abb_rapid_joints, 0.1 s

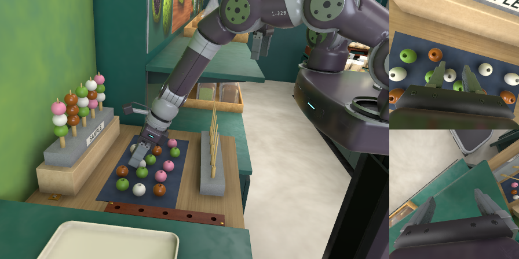R joints 54 -2 19 125 0 37 -29, 219 -404 259, 0 0 -100, 43 90 0, 94. L joints -23 62 24 65 -65 14 -89, 581 14 4, 44 4 -90, 9 -100 0, 42. Torso joints 784. Base. Camera 393 740 450, 3 -91 -42, -99 -8 9
T_ROB_R: MoveAbsJ [53.8,-2.1,19.3,125.5,0.4,37.1,-28.5], vmax, fine, tool0;
T_ROB_R: g_MoveTo 94.0;
T_ROB_L: MoveAbsJ [-23.5,62.3,24.3,64.5,-65.2,13.5,-89.4], vmax, fine, tool0;
T_ROB_L: g_MoveTo 42.2;
Set_torso [784.1];
Set_base [0.0,0.0,0.0];

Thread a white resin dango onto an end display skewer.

T_ROB_R: MoveAbsJ [53.9,-2.4,19.7,125.3,0.4,37.3,-28.6], vmax, fine, tool0;
T_ROB_L: MoveAbsJ [-23.5,64.9,22.3,64.7,-68.9,13.1,-85.6], vmax, fine, tool0;
